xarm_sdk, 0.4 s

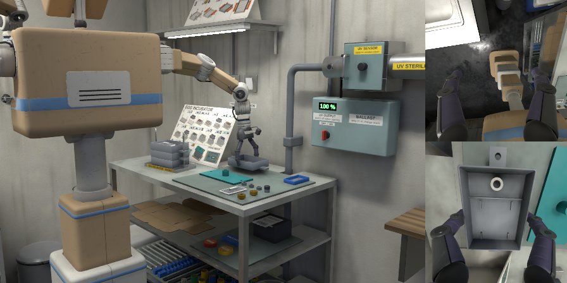R 73 -726 56, -14 -2 -99, -13 99 0, 103, tips 0 -61 146, 0 58 147. L 431 123 398, 1 0 -100, -1 -100 0, 126, tips 0 75 146, 0 -74 147. Base. Camera -1263 429 458, 80 -58 -18, -59 -81 -1
right.set_servo_cartesian([72.7, -726.1, 56.5, 180.0, -8.0, -172.4])
right.set_gripper_position(695)
right.move_thumb(0.0, -61.2, 146.1)
right.move_index(0.0, 58.5, 147.1)
left.set_servo_cartesian([430.5, 123.1, 398.2, 179.9, -0.3, -0.6])
left.set_gripper_position(850)
left.move_thumb(0.0, 74.5, 146.0)
left.move_index(0.0, -74.1, 146.5)
base.move(0.0, 0.0, 0.0)

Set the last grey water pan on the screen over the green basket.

right.set_servo_cartesian([101.7, -677.4, 108.8, 179.9, -8.3, -144.6])
right.set_gripper_position(595)
right.move_thumb(0.0, -26.0, 144.6)
right.move_index(0.0, 6.5, 140.1)
left.set_servo_cartesian([431.0, 124.2, 397.8, 179.8, -0.3, -0.6])
